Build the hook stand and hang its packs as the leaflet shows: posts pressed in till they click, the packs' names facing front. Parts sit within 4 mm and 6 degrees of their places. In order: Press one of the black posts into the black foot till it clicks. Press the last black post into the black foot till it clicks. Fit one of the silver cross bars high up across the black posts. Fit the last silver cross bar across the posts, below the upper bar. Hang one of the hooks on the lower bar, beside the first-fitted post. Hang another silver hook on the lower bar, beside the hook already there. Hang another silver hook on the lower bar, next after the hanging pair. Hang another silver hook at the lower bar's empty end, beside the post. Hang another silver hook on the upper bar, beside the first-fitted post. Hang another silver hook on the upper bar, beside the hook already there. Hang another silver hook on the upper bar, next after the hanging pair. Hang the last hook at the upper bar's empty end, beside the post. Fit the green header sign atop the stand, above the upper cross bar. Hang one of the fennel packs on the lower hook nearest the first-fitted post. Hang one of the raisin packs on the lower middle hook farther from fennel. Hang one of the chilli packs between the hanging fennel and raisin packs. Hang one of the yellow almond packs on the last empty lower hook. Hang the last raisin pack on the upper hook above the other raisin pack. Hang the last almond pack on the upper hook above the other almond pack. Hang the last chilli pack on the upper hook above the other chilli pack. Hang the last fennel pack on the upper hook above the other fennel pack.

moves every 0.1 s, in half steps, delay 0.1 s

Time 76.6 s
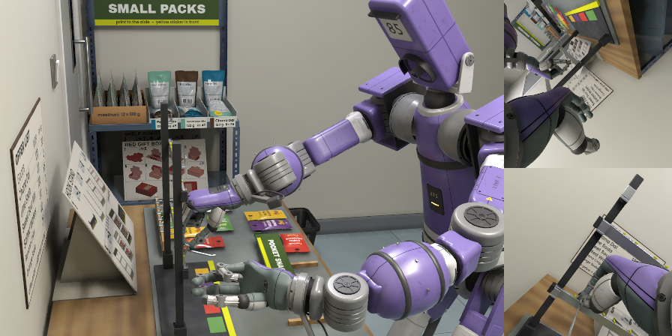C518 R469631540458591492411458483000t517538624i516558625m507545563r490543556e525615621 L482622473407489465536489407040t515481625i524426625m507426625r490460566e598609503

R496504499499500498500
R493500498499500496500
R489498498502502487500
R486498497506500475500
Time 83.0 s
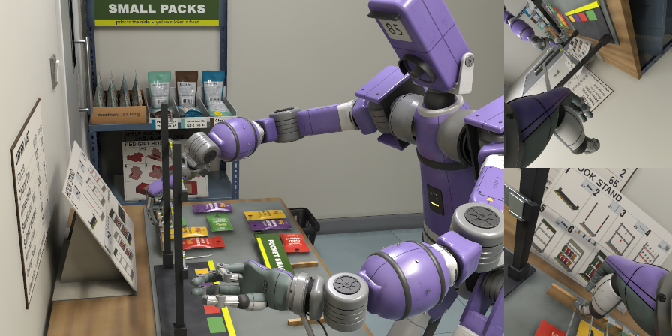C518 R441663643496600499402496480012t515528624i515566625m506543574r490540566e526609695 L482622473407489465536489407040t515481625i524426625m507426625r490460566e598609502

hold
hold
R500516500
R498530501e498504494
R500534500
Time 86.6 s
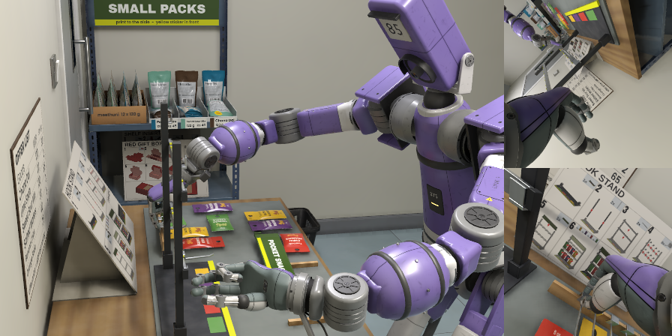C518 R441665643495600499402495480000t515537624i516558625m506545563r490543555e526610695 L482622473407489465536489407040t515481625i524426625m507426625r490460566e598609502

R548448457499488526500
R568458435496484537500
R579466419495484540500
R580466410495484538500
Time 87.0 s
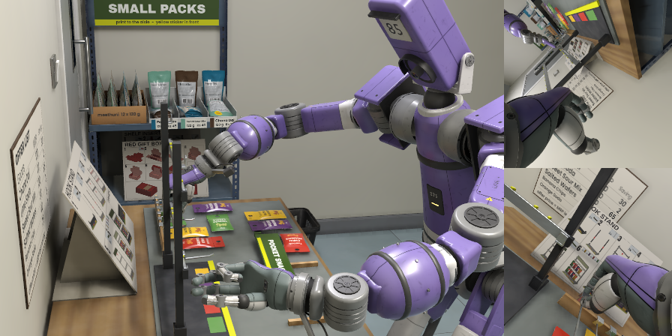C518 R451654632474597496408475471000t515537624i516558625m506545563r490543555e530608702 L482622473407489465536489407040t515481625i524426625m507426625r490460566e598609503

R574464405495488534500e497520486
R569464403495492527500
R560462402495496521500
R555462399495498515500
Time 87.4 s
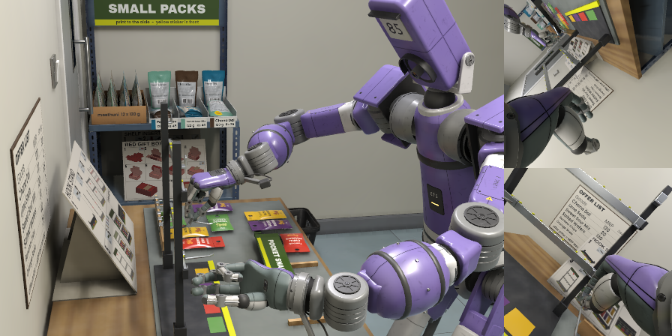C518 R465646612454588491418453466000t515537624i516558625m506545563r490543555e530612700 L482622473407489465536489407040t515481625i524426625m507426625r490460566e598609503

R552458396494502508500
R545458395497506503500e464528394
R539458395497508499500e466516381
R536456392495510493500t502511496e470508368
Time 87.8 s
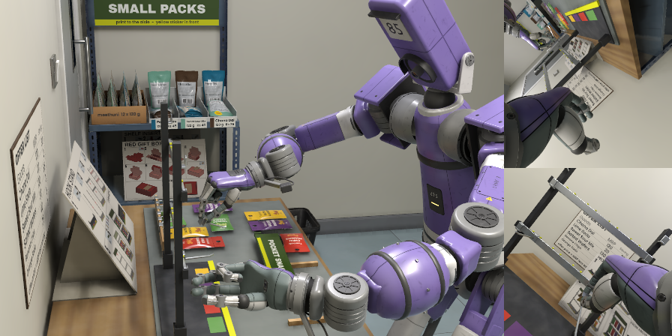C518 R475637590449585489420448470000t515537624i516558625m506545563r490543555e523620682 L482622473407489465536489407040t515481625i524426625m507426625r490460566e598609503

R527458392495512487500e478500361
R518456390496516484500e487486356
R487468405497514486500
R446488426499508490500
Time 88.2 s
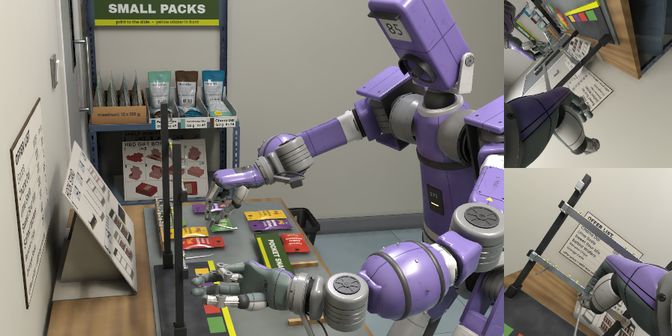C518 R480628568456589491413455480000t515537624i516558625m506545563r490543555e518620653 L482622473407489465536489407040t515481625i524426625m507426625r490460566e598609502

R425508457498504494500
R431512480
R455510493
R480506499
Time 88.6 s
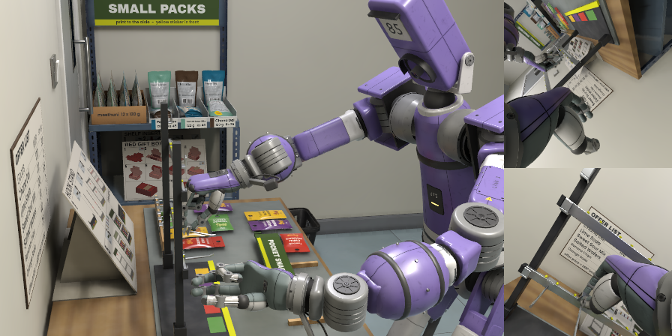C518 R467629559459591492411458483000t515537624i516558625m506545563r490543555e518616640 L482622473407489465536489407040t515481625i524426625m507426625r490460566e598609503

hold
hold
R499500503
hold
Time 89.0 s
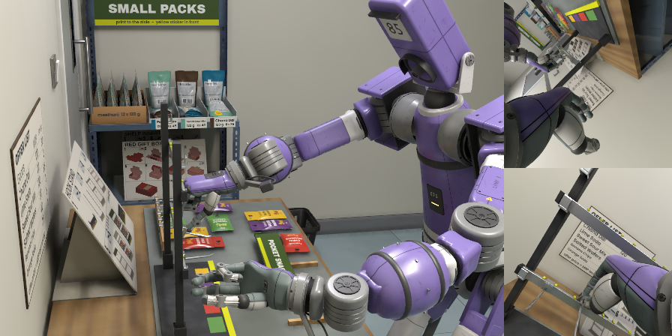C518 R466630559459591491411458483000t515537624i516558625m506545563r490543555e518617640 L482622473407489465536489407040t515481625i524426625m507426625r490460566e598609503

hold
hold
R498504501
R497508499500502500500
R497510499500504500500
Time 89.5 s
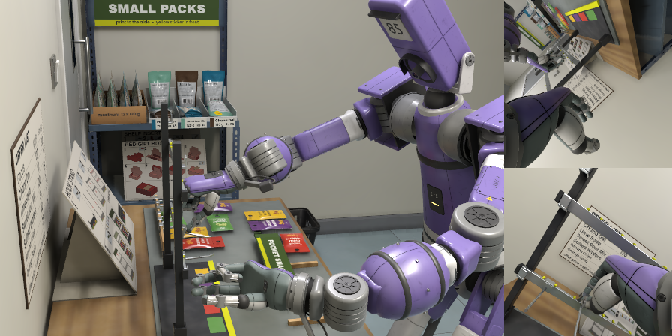C518 R465630559458591491411458483000t515537624i516558625m506545563r490543555e518617641 L482622473407489465536489407040t515481625i524426625m507426625r490460566e598609503

R499508498
R498506501
R496504499
R491502499501500496500
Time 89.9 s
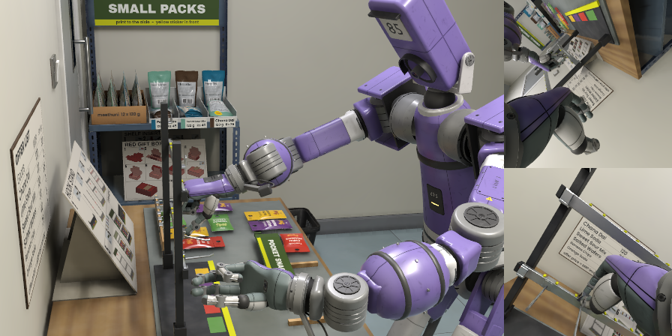C518 R465632559458591492411458484000t515537624i516558625m506545563r490543555e519617640 L482622473407489465536489407040t515481625i524426625m507426625r490460566e598609503

R489498498505500483500e493478487
R486496497507500472500
R486500497507500466500
R487502498508500463500
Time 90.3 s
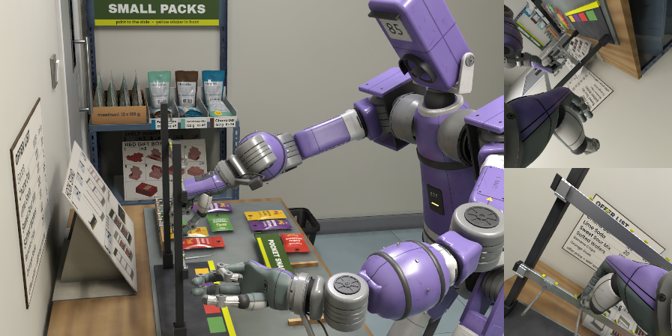C518 R463632559471596495406471483000t515537624i516557625m506545563r490543555e518614637 L482622473407489465536489407040t515481625i524426625m507426625r490460566e598609503

R489506498507500466500
R493510498505500473500
R497512499503500484500
R498510501502500493500t502511497
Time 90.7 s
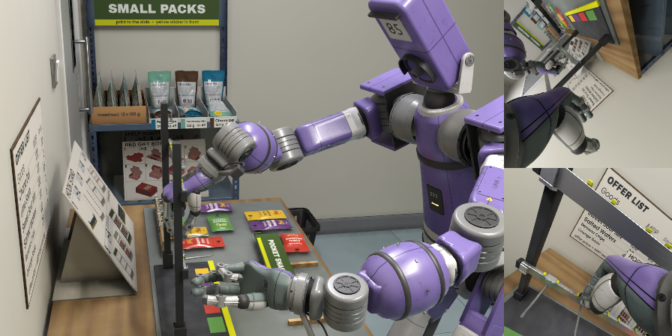C518 R462634558494600499402494482000t515537624i516558625m506545563r490543555e518608631 L482622473407489465536489407040t515481625i524426625m507426625r490460566e598609503

R500512500501500497500
R500510500501500497500
hold
hold
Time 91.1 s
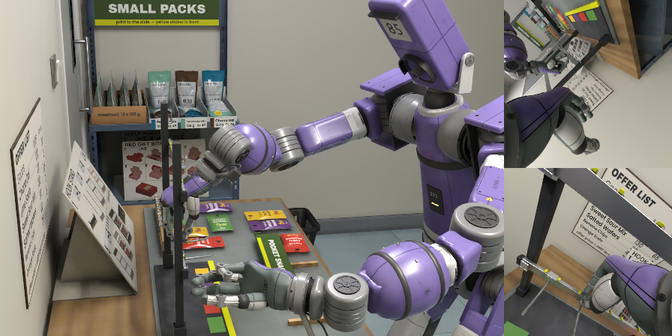C518 R462636559496600500402496482000t516537624i516558625m506545563r490543555e519608630 L482622473407489465536489407040t515481625i524426625m507426625r490460566e598609503

hold
hold
hold
Rt501507498i501493498
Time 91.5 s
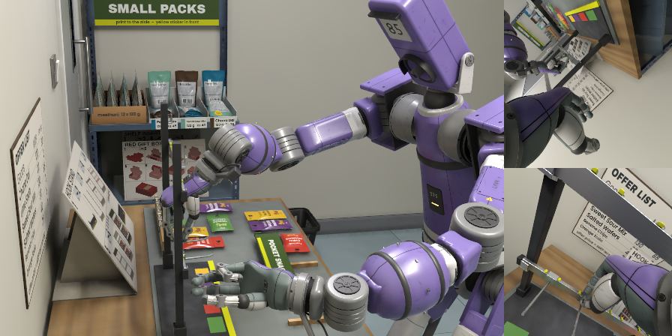C518 R462636558496600500402496482000t516537624i516558625m506545563r490543555e519608630 L482622473407489465536489407040t515481625i524426625m507426625r490460566e598609503

Rt500502500i500498500
Rt500499500i500501500
Rt500499500i500501500
Rt500498499i500502499
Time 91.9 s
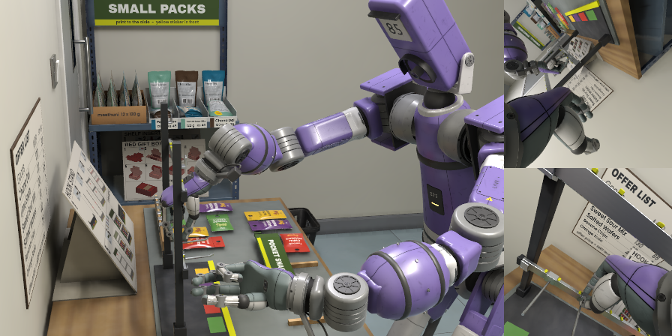C518 R462636558496600500402496482002t515535625i516559626m506545563r490543555e519608630 L482622473407489465536489407040t515481625i524426625m507426625r490460566e598609503

Rt500498500i499502500
Rt500493500i499506500m500500502r500499503
Rt500494500m500497504r500499505
Rm500500505r500499505
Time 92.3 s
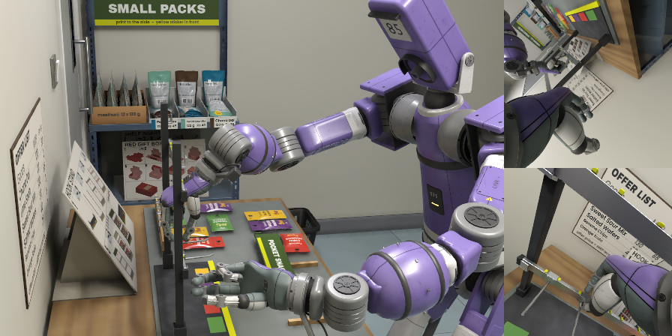C518 R462636559496600500402496482008t515531624i515563625m506545564r490543557e519608630 L482622473407489465536489407040t515481625i524426625m507426625r490460566e598609503

Rm500500504r500499505
R500496500499500504500m500500507r500499505
R503484501497500516500r500499505
R511476502494500525500m500500505r500499503
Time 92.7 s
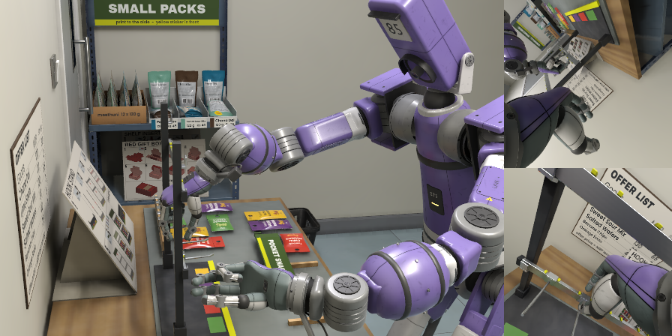C518 R462635558494600499402494482011t515528624i515566625m507543571r490541564e518608630 L482622473407489465536489407040t515481625i524426625m507426625r490460566e598609503

R531476508492500532500
R552484520491498533500e495532557
R567496544486492533500
R562508573482486528500
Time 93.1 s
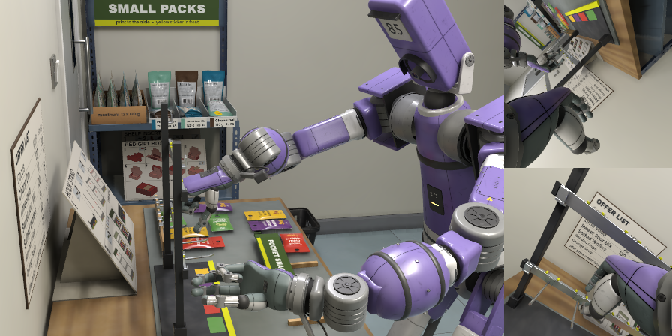C518 R469630561471595493406470482012t515528624i515566625m507543574r490540566e518614639 L482622472407489465536489407040t515481625i524426625m507426625r490460566e598609503

R534524600481482519500
R505530615483478511500e523522670
R487532617484478504500e532498671
R482532617487480500500e542480659
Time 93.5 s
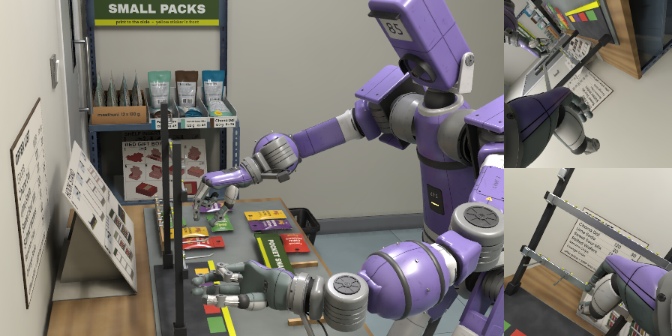C518 R475635581460589476414455475012t515528624i515566625m507543574r490540566e521622668 L482622473407489465536489407040t515481625i524426625m507426625r490460566e598609503

R474532618490484497500e548466644
R468528613494488496500e548454621
R463528609497494492500e542448593
R454528608503498490500
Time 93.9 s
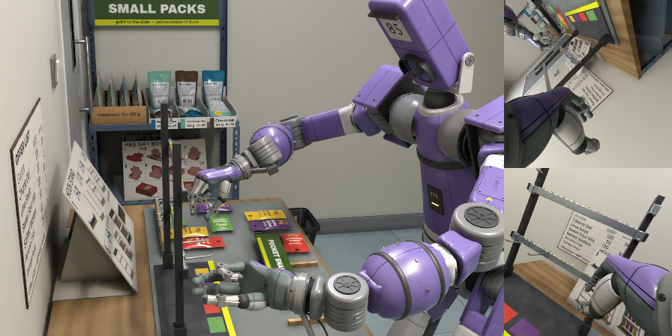C518 R470641605465588467416455469012t515528624i515566625m507543574r490540566e530616698 L482622473407489465536489407040t515481625i524426625m507426625r490460566e598609503

R450528603506500487500
R443526603511504483500
R438522599515510482500
R432520595518514479500
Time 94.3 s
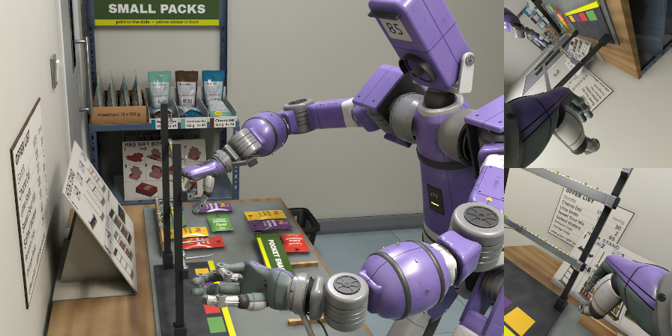C518 R459647627474592472412465468012t515528624i515566625m507543574r490540566e536606710 L482622473407489465536489407040t515481625i524426625m507426625r490460566e598609503

R428522590524516477500
R428526583525518476500
R429534574525518476500
R441546560522516479500
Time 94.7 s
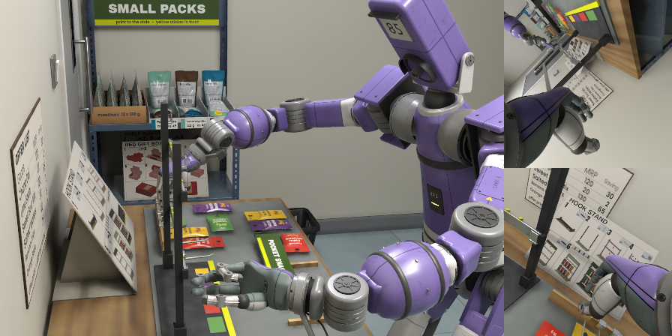C518 R445652646488599489404486475012t515528624i515566625m507543574r490540566e533604707 L482622473407489465536489407040t515481625i524426625m507426625r490460566e598609503

R463556534517510488500e476514462
R486556514509506495500
R499532503
hold
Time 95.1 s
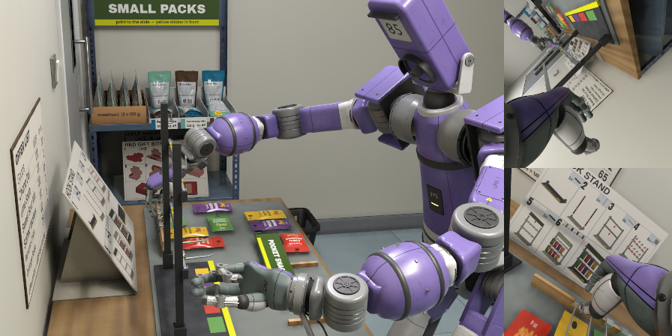C518 R439663653496600499402496480012t515528624i515566625m507543574r490540566e528608699 L482622473407489465536489407040t515481625i524426625m507426625r490460566e598609502

hold
hold
hold
R498516501
R496530501
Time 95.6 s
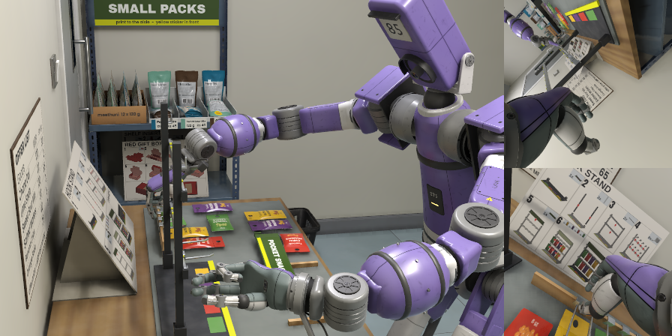C518 R439663653496600499402496481012t515528624i515566625m507543574r490540566e528608699 L482622473407489465536489407040t515481625i524426625m507426625r490460566e598609502

R498532501500498500500
R500524500
R500514500
hold
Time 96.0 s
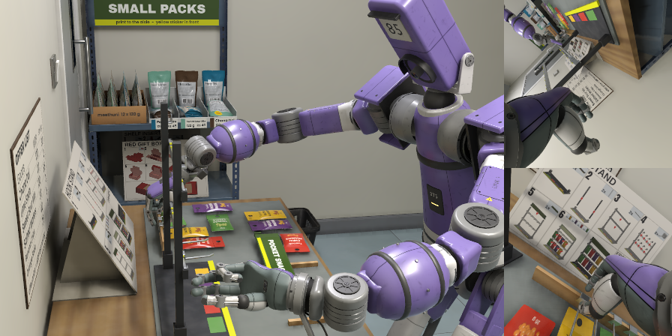C518 R438669653496600499402496480012t515528624i515566625m507543574r490540566e528610698 L482622473407489465536489407040t515481625i524426625m507426625r490460566e598609503

R500500500
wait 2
Rt500502500i500497500
Rt499504500i500495500
Ri500495500
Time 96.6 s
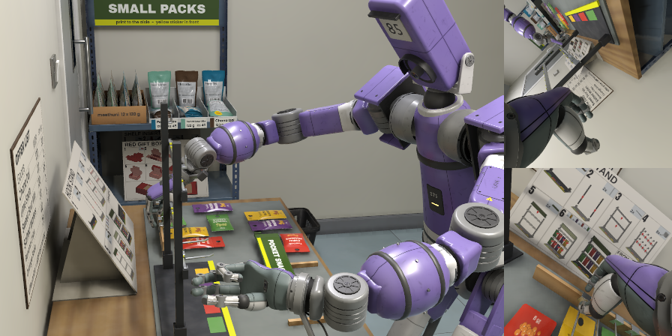C518 R438669653496600499402496480010t515529624i515564626m507543574r490540566e528611698 L482622473407489465536489407040t515481625i524426625m507426625r490460566e598609503

Rt500504500i501495500
Rt500504500i500495500
Rt500504500i500495500
Rt500504500i500494500
